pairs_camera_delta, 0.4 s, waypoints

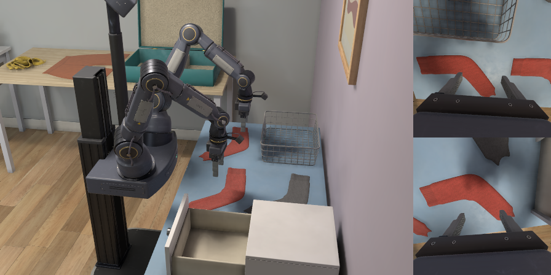R 47 121 1822, 1 88 47, -26 46 -85, 80. L 175 -61 2118, 1 88 47, -17 47 -87, 90. Base. Camera 1892, -1 -88 -47

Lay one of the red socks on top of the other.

R: position x=-20 y=-25 z=+89 rotation rx=+0.0 ry=+11.7 rz=+6.1 grip=-40 | L: position x=+0 y=-11 z=+85 rotation rx=+0.0 ry=+0.6 rz=+0.1 grip=-51 | base forward=+0 left=+0 turn_left=+0.0
